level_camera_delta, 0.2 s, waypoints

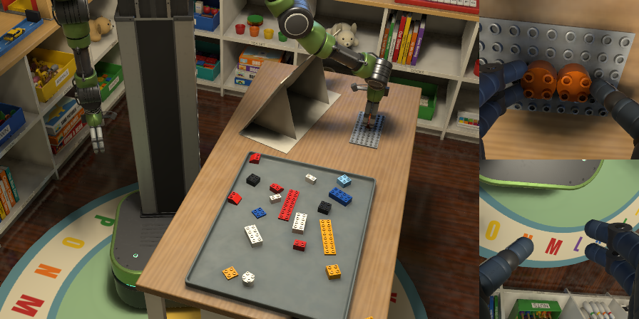R -515 1362 1646, 10 92 -37, 23 -39 -89, 45, tips 0 -32 145, 12 30 147, -12 30 147. L 475 1177 1600, 0 100 0, 33 0 94, 55, tips 0 36 145, 12 -35 146, -12 -37 146. Base. Camera 1989, 1 65 76, 100 -1 0

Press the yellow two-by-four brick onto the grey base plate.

R500500500500500500501t500499500i500500500m500500500 L500500500500500500483t500470491i500525494m500527494 B500500500
